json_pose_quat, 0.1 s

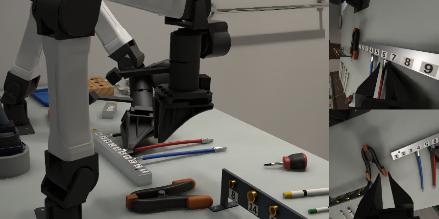R 267 -210 919, -2 0 -100, 8 100 0, 21. L 269 -16 822, -17 -74 -65, -7 67 -74, 20. Camera -97 -1124 1278, 36 88 -30, 93 -37 2
{"right": {"position": [0.267, -0.210, 0.919], "rotation": [0.009, -0.039, -0.999, 0.000], "gripper": 0.021}, "left": {"position": [0.269, -0.016, 0.822], "rotation": [0.092, -0.005, -0.909, 0.406], "gripper": 0.020}}

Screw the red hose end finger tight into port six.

{"right": {"position": [0.266, -0.210, 0.919]}, "left": {"position": [0.268, -0.014, 0.822], "rotation": [0.100, 0.007, -0.922, 0.375], "gripper": 0.025}}
